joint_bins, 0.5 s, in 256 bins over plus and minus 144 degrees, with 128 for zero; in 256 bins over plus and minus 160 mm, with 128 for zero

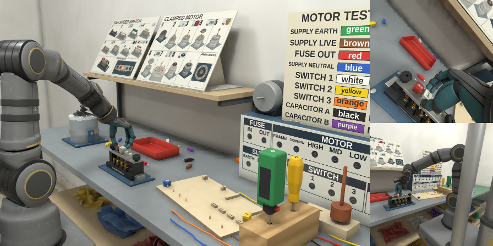R joints -13 -2 24 120 -37 37 63, 418 206 92, 1 1 -100, 100 -2 1, 24, tips 12 21 104, 20 58 105, 6 57 105. Torso joints 413. Base. Camera -135 -810 442, 61 76 -23, 78 -63 0

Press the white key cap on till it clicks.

128 131 127 124 127 129 126 76 128 128 128 128 128 128 128 128 128 128 128 128 128
